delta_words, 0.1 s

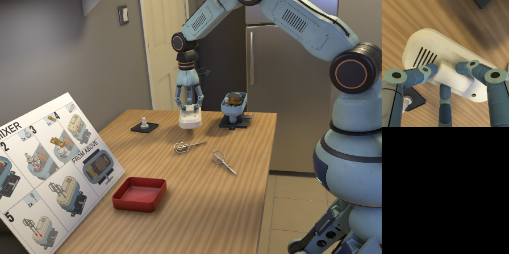R -38 456 1355, 0 100 1, -2 1 -100, 30, tips 0 -21 146, 22 13 146, -19 11 146. Base. Camera 550, -3 37 93, 100 7 0

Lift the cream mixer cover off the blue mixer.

R left 4 down 32 near 1 ccw 1 close 15t500529483i464480474m535480473 B500500500
